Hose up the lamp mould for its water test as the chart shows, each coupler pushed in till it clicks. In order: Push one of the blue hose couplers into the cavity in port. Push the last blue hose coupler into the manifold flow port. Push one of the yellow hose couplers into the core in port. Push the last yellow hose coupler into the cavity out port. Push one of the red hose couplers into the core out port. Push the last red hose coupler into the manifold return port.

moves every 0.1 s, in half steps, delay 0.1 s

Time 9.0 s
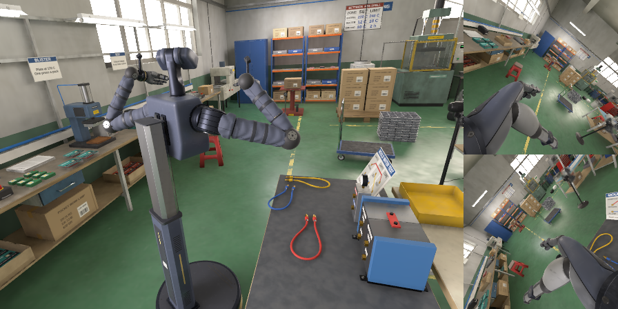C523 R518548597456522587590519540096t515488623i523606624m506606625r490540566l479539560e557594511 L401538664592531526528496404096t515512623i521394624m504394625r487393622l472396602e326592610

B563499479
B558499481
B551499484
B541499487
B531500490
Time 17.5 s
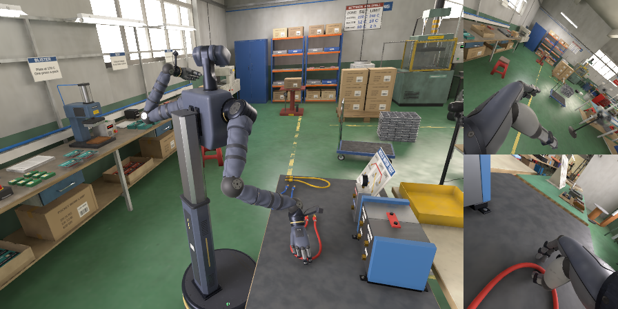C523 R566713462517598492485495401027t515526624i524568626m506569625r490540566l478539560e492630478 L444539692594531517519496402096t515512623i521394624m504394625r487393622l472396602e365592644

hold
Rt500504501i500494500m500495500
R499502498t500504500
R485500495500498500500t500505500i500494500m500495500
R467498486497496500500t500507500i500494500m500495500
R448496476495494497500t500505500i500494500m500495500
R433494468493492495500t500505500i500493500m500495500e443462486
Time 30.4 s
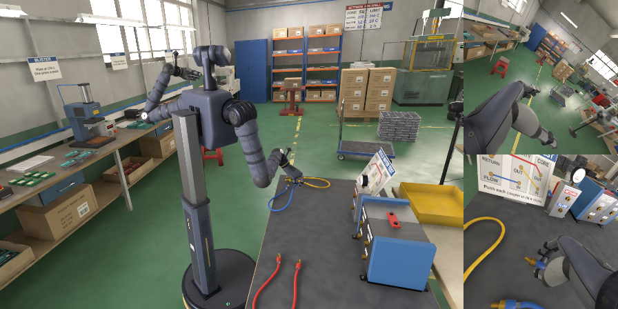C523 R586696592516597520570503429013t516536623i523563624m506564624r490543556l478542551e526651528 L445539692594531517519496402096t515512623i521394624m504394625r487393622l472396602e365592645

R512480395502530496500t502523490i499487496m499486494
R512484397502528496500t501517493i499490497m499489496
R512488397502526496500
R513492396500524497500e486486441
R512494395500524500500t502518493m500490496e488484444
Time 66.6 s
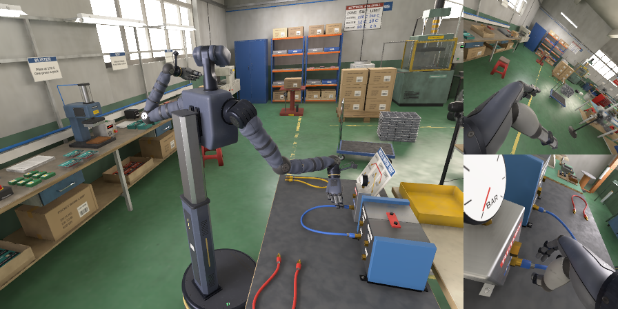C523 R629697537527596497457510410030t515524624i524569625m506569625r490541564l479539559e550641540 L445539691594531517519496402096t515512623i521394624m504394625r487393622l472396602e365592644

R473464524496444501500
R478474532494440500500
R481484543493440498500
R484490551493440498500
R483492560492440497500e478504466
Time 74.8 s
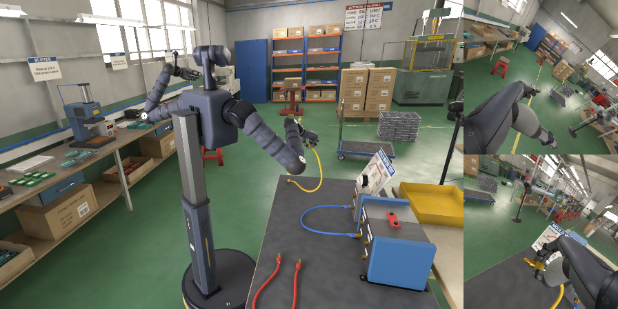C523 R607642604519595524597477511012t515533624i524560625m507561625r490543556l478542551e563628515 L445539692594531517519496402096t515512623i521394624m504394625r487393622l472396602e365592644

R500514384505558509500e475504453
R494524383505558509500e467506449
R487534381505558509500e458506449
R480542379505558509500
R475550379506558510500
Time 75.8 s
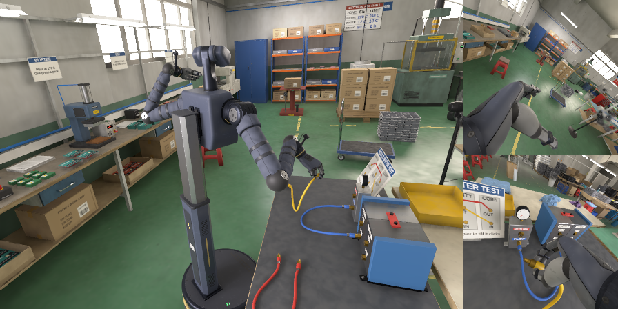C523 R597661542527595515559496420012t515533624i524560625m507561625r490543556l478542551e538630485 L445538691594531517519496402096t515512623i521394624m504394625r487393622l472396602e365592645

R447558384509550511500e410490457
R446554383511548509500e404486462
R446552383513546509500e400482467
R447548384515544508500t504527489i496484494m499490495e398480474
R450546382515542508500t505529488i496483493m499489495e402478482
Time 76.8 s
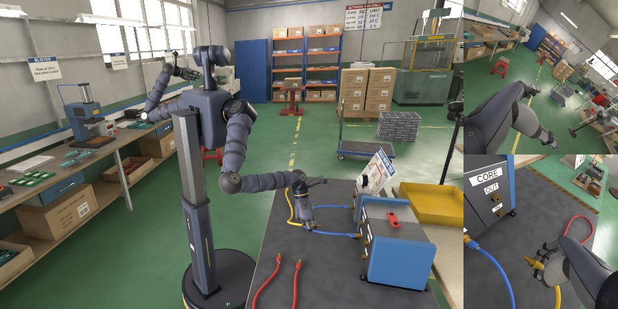C523 R575687479528593522484527405012t517533624i525561625m507560625r490543556l478542551e491621470 L444539691594531517519496402096t515512623i521394624m504394625r487393622l472396602e365592645

R548546390517526498500e546510498
R579542414513518497500e579518500
R595536439509512498500e600518503
R595530460504506499500
R581522472
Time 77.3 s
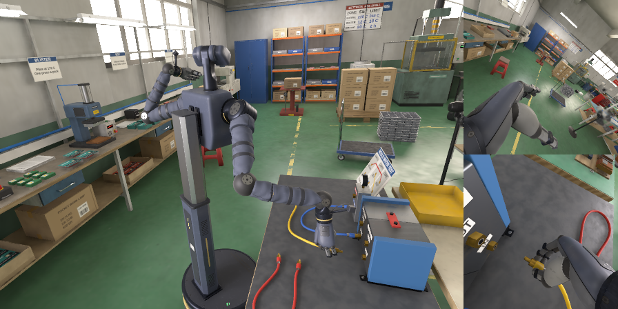C523 R592699456533589530467541415012t517533624i525560625m506560625r490543556l478542551e504624471 L445538691594531517519496402096t515512623i521394624m504394625r487393622l472396602e365592644

R561512482
R542504487
R525502492
R511500498500502500500
R506498500
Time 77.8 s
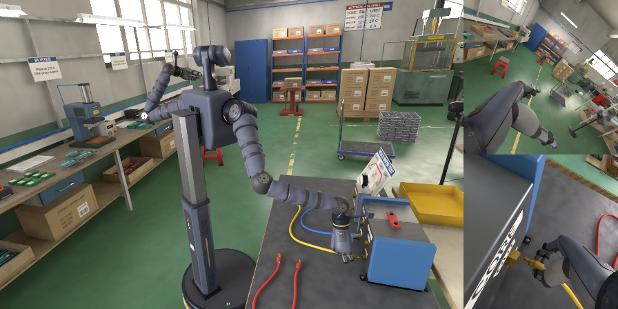C523 R605702452534589530467541415012t517533624i525560625m506560625r490543556l478542551e521625473 L445538691594531517519496402096t515512623i521394624m504394625r487393622l472396602e365592645

hold
R500500500
Rt502530487
hold
hold
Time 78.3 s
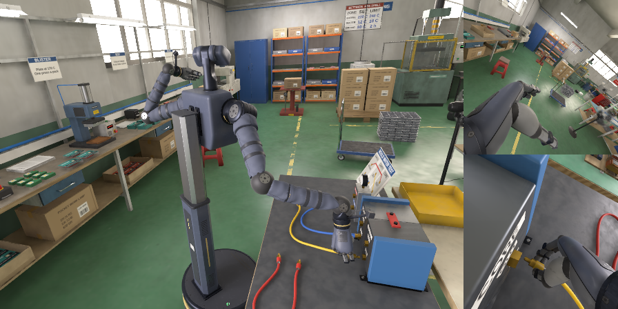C523 R606702452534589530466541415012t516533624i525560625m506560625r490543556l478542551e521625473 L445538691594531517519496402096t515512623i521394624m504394625r487393622l472396602e365592645

hold
R502500499499492498500
R504500499498486494500
R504500499498484494500
R504500499498484494500
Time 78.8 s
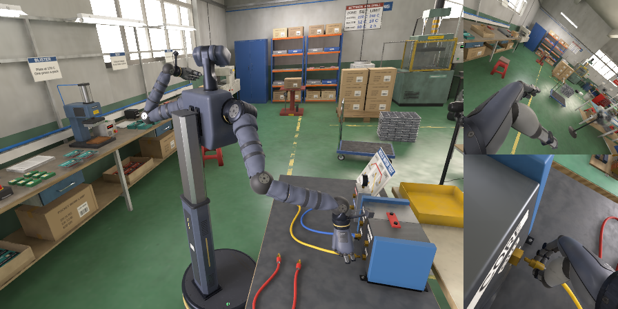C523 R606702452534589531473541413012t516533624i525560625m506560625r490543556l478542551e521625473 L445538691594531517519496402096t515512623i521394624m504394625r487393622l472396602e365592645

R507498499499490496500
R506500498
R507500496
R509500498
R509498498
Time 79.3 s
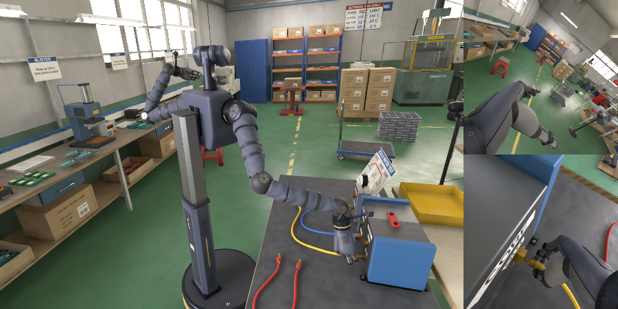C523 R608702451534588532479541411012t516533624i525560625m506560625r490543556l478542551e520625473 L445538691594531517519496402096t515512623i521394624m504394625r487393622l472396602e365592645

hold
R503498500
hold
Ri495481492
hold
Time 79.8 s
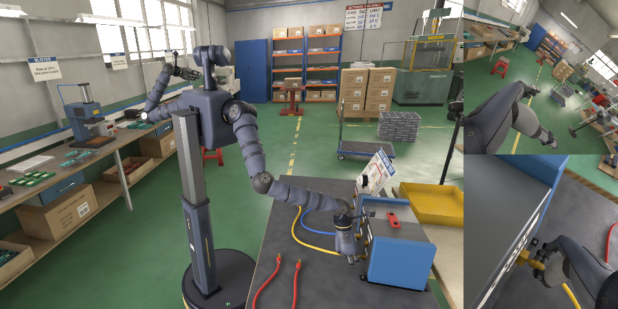C523 R609702451534588532479541411012t516533624i525560625m506560625r490543556l478542551e522625473 L445538691594531517519496402096t515512623i521394624m504394625r487393622l472396602e365592645

hold
R504500499
R507500496t503526489i499482493m500492497
R510500496t502521493i500485495m500495498
R513500497t503524491i500484494m500493497
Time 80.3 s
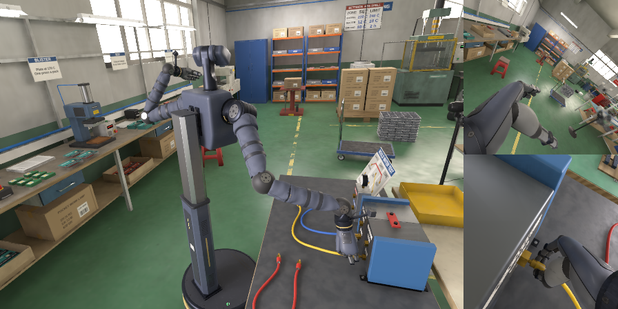C523 R609702451534588532479540411013t514533624i522561625m506561625r490543556l478542551e522625473 L444539691594531517519496402096t515512623i521394624m504394625r487393622l472396602e365592645

R514498498t504527489i498482493m499491496
R514498498t506530487i497481492m499489495
hold
hold
R508498501
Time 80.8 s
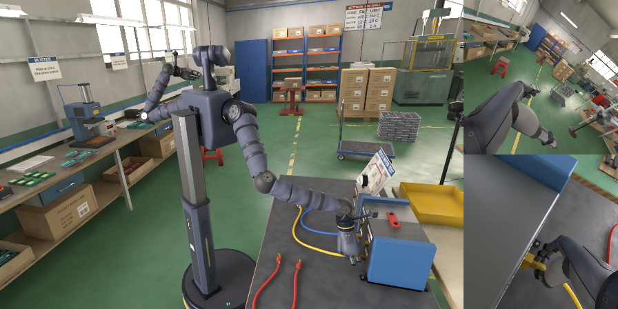C523 R610702450534588532478540411012t512533624i523560625m506561625r490543556l478542551e524625474 L444538691594531517519496402096t515512623i521394624m504394625r487393622l472396602e365592645

hold
Rt505523491i498486494m500491496
R504500502500502497500t502508498i499495499m500497499
R500500503499506498500t500499500i500501500m500501500
R494500505500512500500t500498500i500502500m500502500
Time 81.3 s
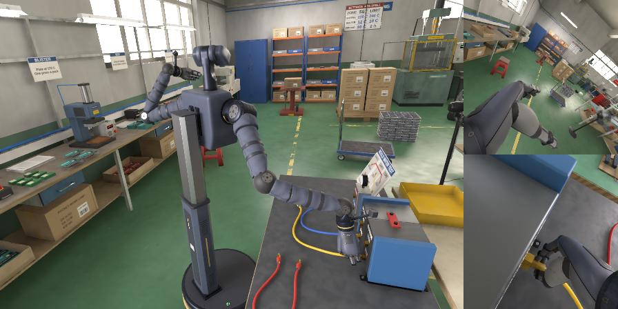C523 R611702450535588532478541411014t513532624i523561626m506561625r490543556l478542551e524625474 L444538691594531517519496402096t515512623i521394624m504394625r487393622l472396602e365592645

R487504506500518500500t500497500i500503500m500503500
R475506508500526500500t500496500i500504500m500504500e483506502
R468506509501530502500t501496500i500504500m500504500r500498504l500499501
R472502508500526500500t502498500i501503500m500502500l501498505
R482502507500518500500r500498507l500499504
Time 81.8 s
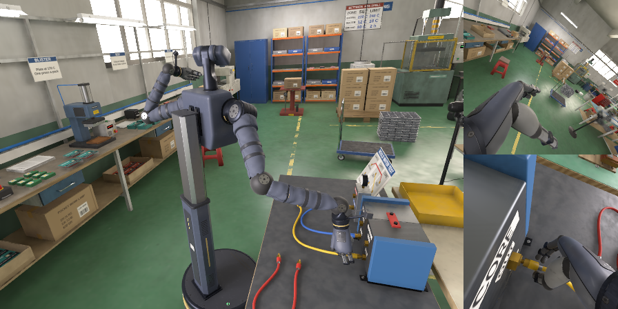C523 R606703452540588524460541418024t513527624i523566626m506567625r490542558l478541552e521626475 L445538691594531517519496402096t515512623i521394624m504394625r487393622l472396602e365592644

R493502504500510500500r500500504l500499503
Rr500500504l500500502
hold
Rl500500502
Rt501503500i500495500m500496500r500499502l501499503
Rt501504500i500494500m500495500
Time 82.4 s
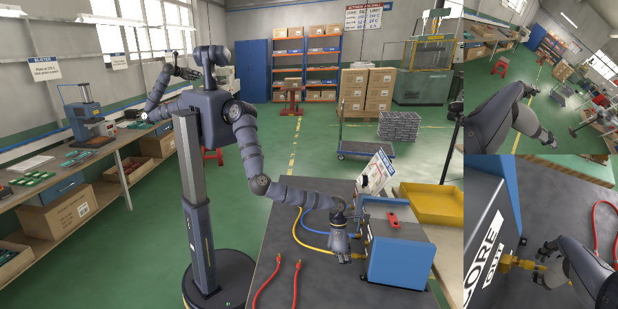C523 R604703452542588521455541421025t514527624i524567626m506567625r490541564l478540557e519628476 L445538691594531517519496402096t515512623i521394624m504394625r487393622l472396602e365592644

Ri500494500m500495500
Rt500503501i500494500m500495500
Rt500503501i500494500m500495500
R497500500t500498500i500494500m500495500
Ri500494500m500495500
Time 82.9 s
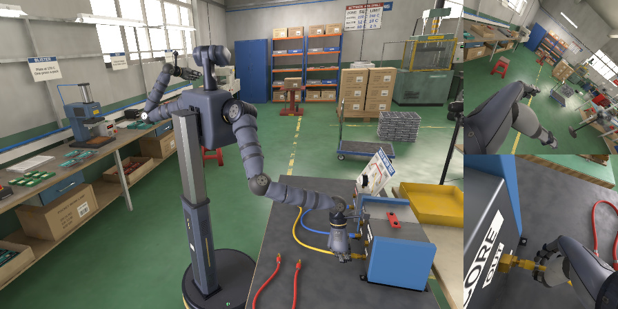C523 R604703452542588521455541421013t515530625i524558626m506559625r490540566l479539559e519628475 L445538691594531517519496402096t515512623i521394624m504394625r487393622l472396602e365592644

Ri500493500m500495500
Ri500494499m500494500
Ri499499499m500494499
R501500502i499500499m500493499
Rt500503500i499499500m500495499
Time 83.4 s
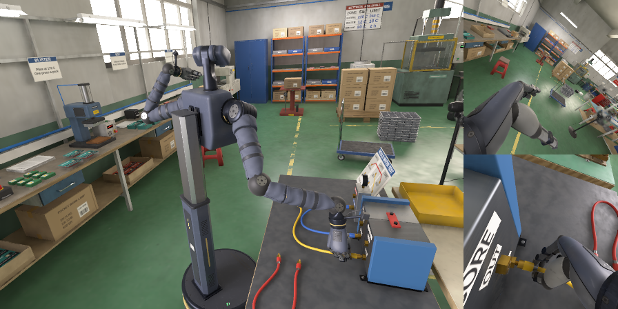C523 R604703452542588521454540421010t515527624i524552626m506553626r490540566l479539559e519628475 L445538691594531517519496402096t515512623i521394624m504394625r487393622l472396602e365592645

R503500503t501514497i499493498m499494496r500500499l500501499
Rt502526492i497487495m498488493r500500497l500500498
Rt504535486i495483492m498483490l501500497
Rt504533487r500500497l501500497
Rr500500497
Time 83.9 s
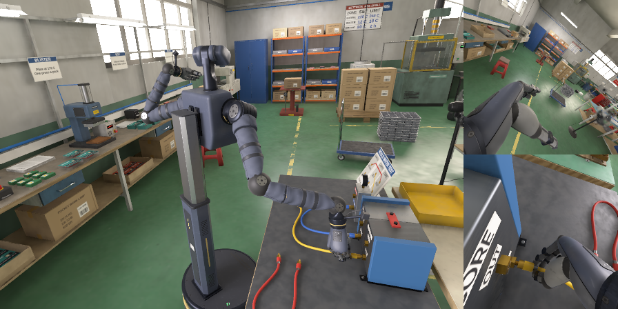C523 R604703452542588521455540421007t515529624i524550625m504552626r491540563l479539557e519628475 L445538691594531517519496402096t515512623i521394624m504394625r487393622l472396602e365592645

R506500500t504533487l500500498
R508500501t504534486m498483490r500500497l500500498
R514498498l500500498
R519498497r499500497l500501498
R526498496
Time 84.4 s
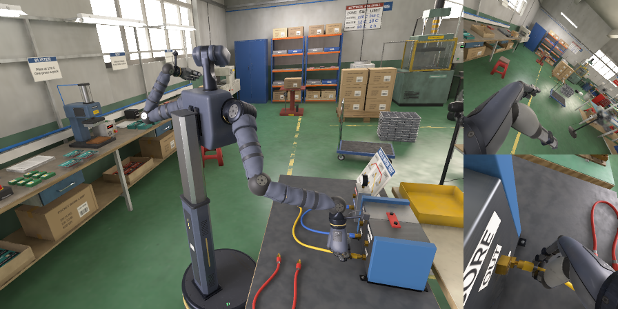C523 R604703452541589521454540421006t515529624i525549625m507552626r491540560l479539554e519628476 L444539692594530517519496402096t515512623i521394624m504394625r487393622l472396602e365592645

R532498494
R536498493i494484492r500501499l500501499
R539496493
R542498493
R539500493i495483492r500501499l500501499
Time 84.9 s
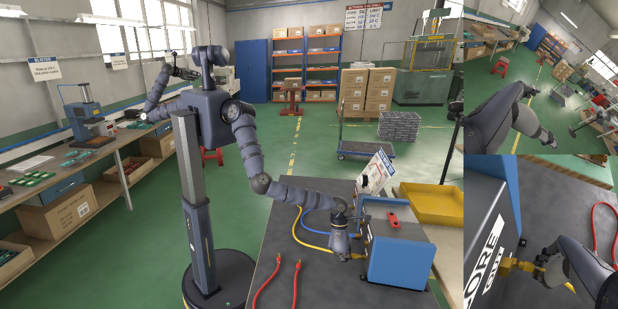C523 R604703451540589521454540421006t514529624i523549625m508552626r490540557l478541552e522628476 L443539692594530517519496402096t515512623i521394624m504394625r487393622l472396602e365592645

R527498498
R517498501
R508500503m497482490r500502499
R501498507
hold
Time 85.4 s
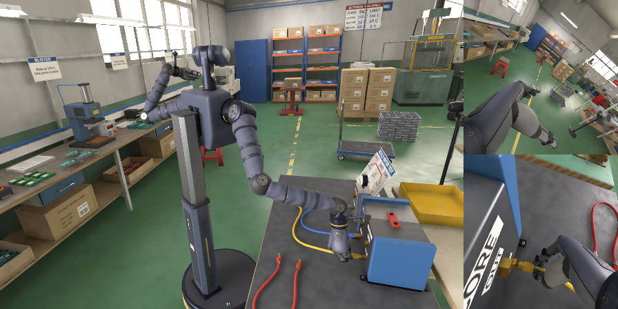C523 R604703451541589521454540421006t514529624i525549625m507552626r490542556l478542551e520628476 L444538691594530517519496402096t515512623i521394624m504394625r487393622l472396602e365592644

R502500509
hold
hold
hold
R501500502500500500500
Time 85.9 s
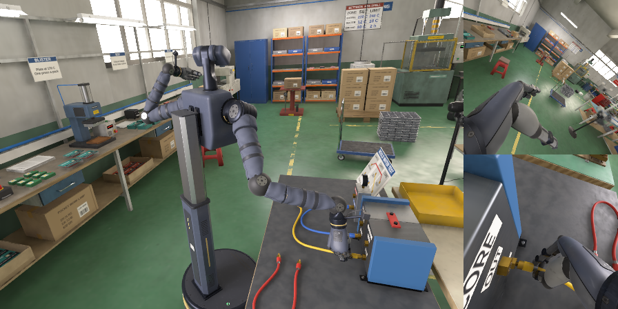C523 R604703451542588521454540421006t513529624i525549625m506551626r490543556l478542551e519628476 L445538691594531517519496402096t515512623i521394624m504394625r487393622l472396602e365592644

hold
Rt505536486m498482490
hold
R500500500500500500500
hold
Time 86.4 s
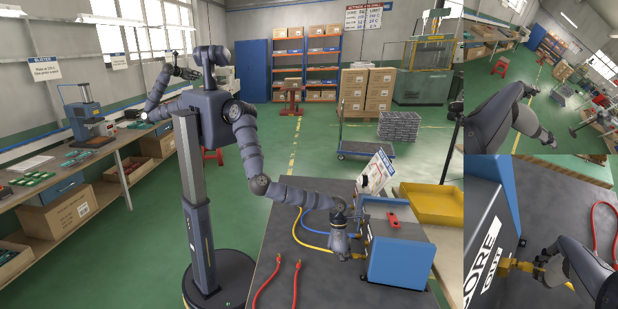C523 R604702451542588520454540421006t513529625i525548625m507551626r490543556l478542551e519628476 L445538691594531517519496402096t515512623i521394624m504394625r487393622l472396602e365592644

hold
hold
R501500502i494485493m497482490
R502500506500498500500t504527491i497494497m498490494r500499502l500499501
R504502507t502510497i501509501m499506497r500499504l501498505
R502502506502498499500t502499500i500512500m499515499r500498508l500499505
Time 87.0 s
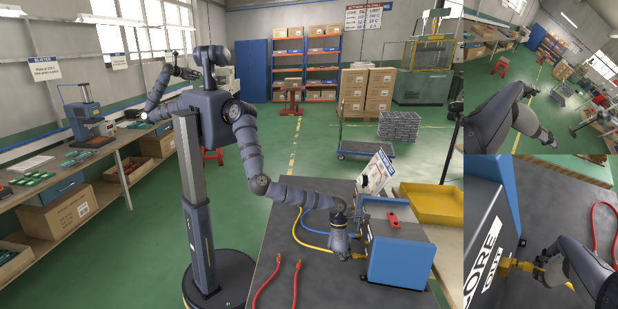C523 R604702451542588521454540421007t513529625i524550625m507552627r490542557l478541552e519628476 L445538691594531517519496402096t515512623i521394624m504394625r487393622l472396602e365592644

Rt502497500i500516501m500514499r500499505l500499504
Rt501494500i500516499m500511499
Rt500496500i499508500m500504500r500500502l500500502
Rt500499500i499501499m500500501
Rm500498501
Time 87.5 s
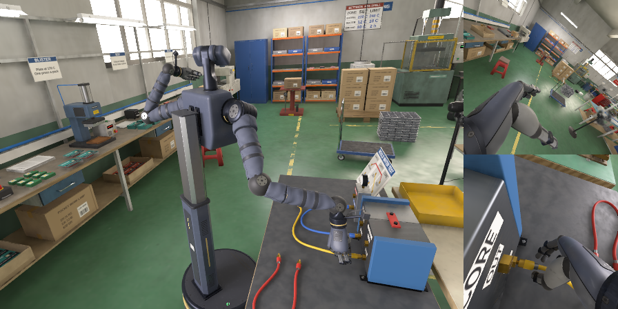C523 R604703452542588521455541421027t515526624i524569625m506569625r490541564l478540557e519628476 L445538691594531517519496402096t515512623i521394624m504394625r487393622l472396602e365592644

R500500500r500500502l501500501
Rr500499502l501499502
R501502502l501500501
Rl500499501
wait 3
Rt500505500i500496501m500494500
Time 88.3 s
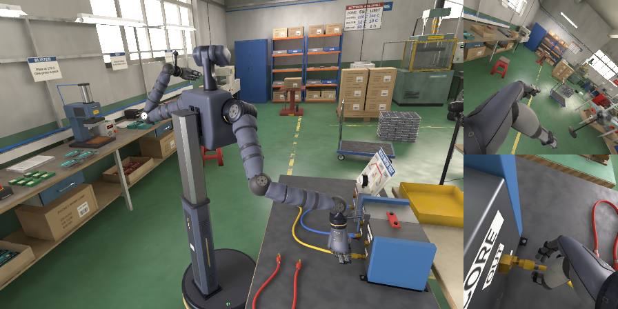C523 R604703452542588521455541421025t515527624i523567625m506567626r490540566l478539560e519628476 L445538691594531517519496402096t515512623i521394624m504394625r487393622l472396602e365592644

R501502502
Rt500505500i500495500m500494500
Rt500505500i500493500m500494500
Rt499500500i500493500m500494500
Rt500499500i500494500m500494500
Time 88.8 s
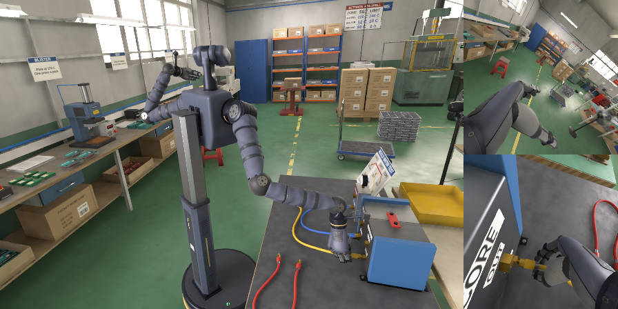C523 R605703452542588521455541421012t515532625i523560626m506558626r490540566l478539560e519628476 L445538691594531517519496402096t515512623i521394624m504394625r487393622l472396602e365592644

Ri500493499m500494499
Ri500493499m500494499
Rm500494499
Ri500500499m500494500
Rt501510498i499496499m499496498r500500499
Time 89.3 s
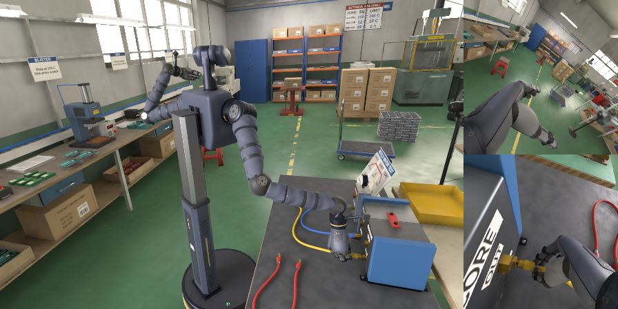C523 R604703452542588521454541421009t515528625i524552626m507552626r490540566l478539560e519628476 L445538691594531517519496402096t515512623i521394624m504394625r487393622l472396602e365592645

Rt502522493i498490496m499491494r500500497l501501498
Rt503532488i496485494m498487491
Rt504534486i495483493m498485491r500500497l501500497
Rr500500497l500500497
hold
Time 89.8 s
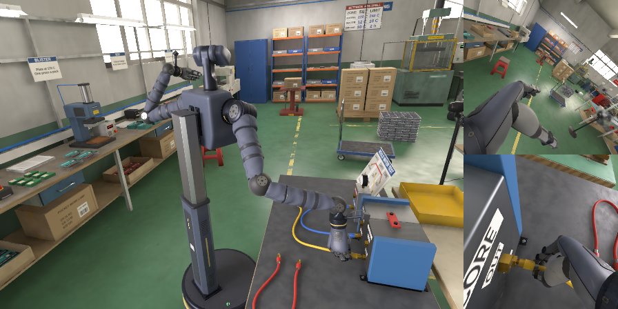C523 R604703452542588521454541421004t516532624i526552626m508551625r491540563l479539557e519628476 L445538691594531517519496402096t515512623i521394624m504394625r487393622l472396602e365592644

Rt503534486m497484491r500500497l500500498
R507496502r500500497l501501498
R510496502l501501498
R514496498m499483490r500501497l500501498
R519494497
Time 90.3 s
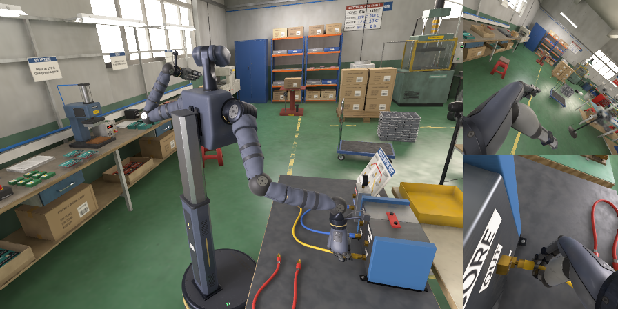C523 R604704452541588521454541421004t515532625i527552626m505551626r491540559l479540553e520628476 L444538691594531517519496402096t515512623i521394624m504394625r487393622l472396602e365592645

R526494496499498498500
R530494495i492483493r499501499l500501498
R534494497
R537494497
R534496494i497481492r500502499
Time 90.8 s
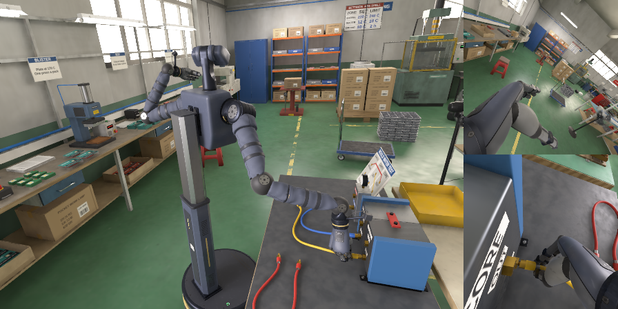C523 R605703452540589521453540421003t512533624i521552626m505550626r490541557l478542551e522628477 L444539692594530517519496402096t515512623i521394624m504394625r487393622l472396602e365592645

R533496492
hold
R527496498
hold
R527498498
R526500496
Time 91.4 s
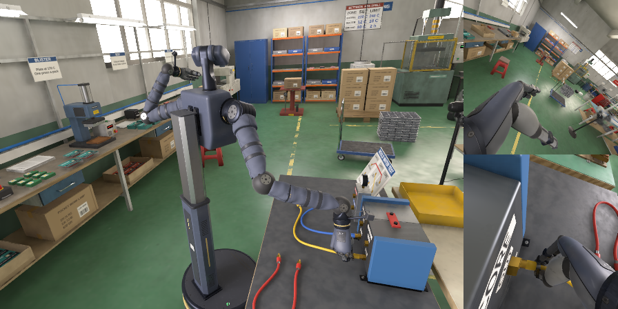C523 R607703451541589521454540421002t511534624i521552626m505550625r490543556l478542551e524628477 L443539692594530517519496402096t515512623i521394624m504394625r487393622l472396602e365592645

hold
R526500493
R523498493
R513498500
R503498503
R492498507
R485498507
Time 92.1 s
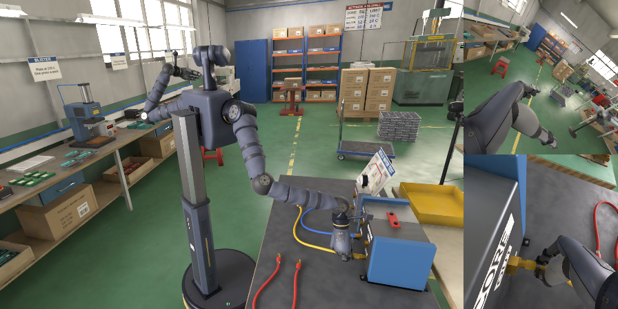C523 R606703451542588521454540421002t512534624i521552626m505549625r490543556l478542551e522628477 L445538691594531517519496402096t515512623i521394624m504394625r487393622l472396602e365592644

R485500507
R487500506
hold
hold
Rt507533486
R491500505t506529489i498484494m499488493r500500501l500500501
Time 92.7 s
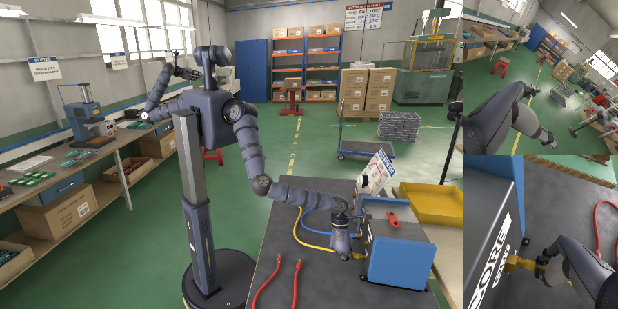C523 R606703452542588521455541421002t512533624i522552626m506549625r490543556l478542551e520628476 L445538691594531517519496402096t515512623i521394624m504394625r487393622l472396602e365592644

R494500502t504513496i500498498m500501498r500500503l500500503
R497500500t503497499i502511500m500515499r500498508l501498507
R500498500t502492500i501515500m500518499r500498505l501498505
R500496497t502490501i501516499m499517500l500499503
R497492497500498500500t501492501i501510499m500508501r500500502l500500502
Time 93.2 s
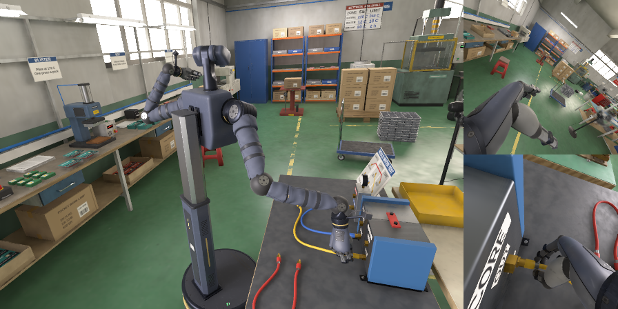C523 R606703452542588521454541421019t515529624i523563626m507565625r490541562l479540557e521628477 L445539692594531517519496402096t515512623i521394624m504394625r487393622l472396602e365592645

R485480495498492501500t500498500i500503499m500502500l500500502
R472462495497486503500m500499500
R463450503490472504500r500500502e450468464
R463450516482458507500l500499501
R471460533474452509500r500499501
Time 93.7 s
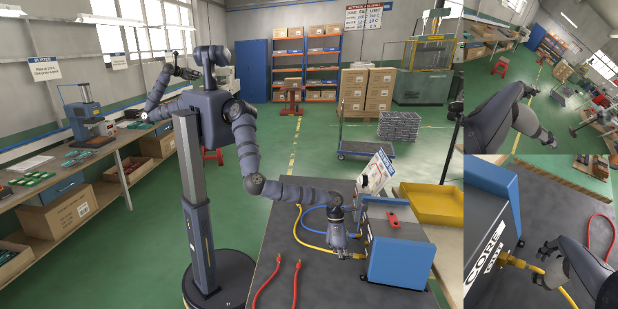C523 R600694452536591522467535412028t515525624i524568625m506569625r490541565l479540559e514624471 L445538691594531517519496402096t515512623i521394624m504394625r487393622l472396602e365592644

R479472550465452509500r500499501
R487484564460452506500
R488488574460454503500e492486491
R487492586460456500500e500492494
R486494594459456496500e506500500
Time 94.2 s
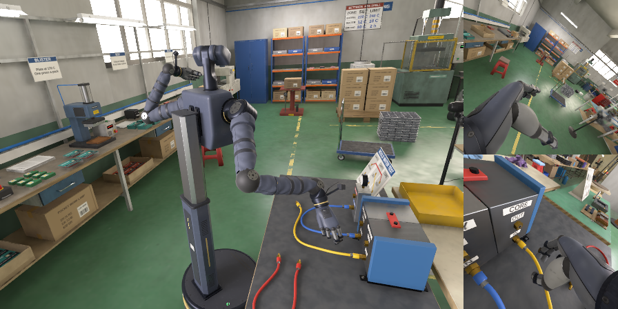C523 R594688467525597503507501400028t515525624i524568625m506569625r490540566l478539559e507618466 L445538691594531517519496402096t515512623i521394624m504394625r487393622l472396602e365592644

R485498605462452493500e508510506
R486498615469450492500e511514509
R484500622478450493500e513514509
R484500625485448495500e518514511
R484504625493448501500e518512511
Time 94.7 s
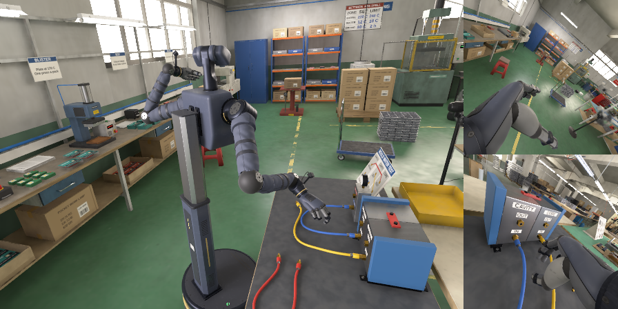C523 R590687496534593488548472417028t515525624i524568625m506569625r490540566l478539559e509620468 L445538691594531517519496402096t515512623i521394624m504394625r487393622l472396602e365592645

R485504624500448506500e522510510
R487508622506446510500e526504506
R487512622510444515500e532500504
R489514615513444518500e541494502
R491516606514446522500e551490501
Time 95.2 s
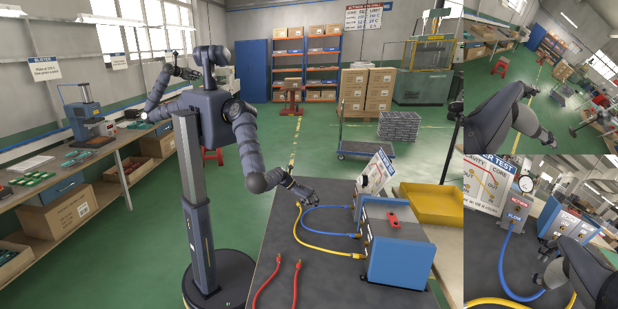C523 R585689530528596506584478450028t515525624i524568625m506569625r490540566l478539559e516623470 L445538691594531517519496402096t515512623i521394624m504394625r487393622l472396602e365592644

R495520595511444525500
R497524585510444523500
R498526565506450516500
R498526547504456510500
R498528528501466504500
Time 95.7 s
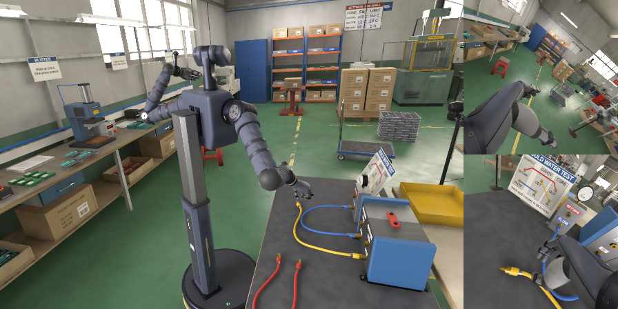C523 R582695552504598520600497494028t515525624i524568625m506569625r490540566l478539559e529621472 L445538691594531517519496402096t515512623i521394624m504394625r487393622l472396602e365592644

R500528516501478502500
R499520508502490499500
R501510504
R501504502500500500500
hold
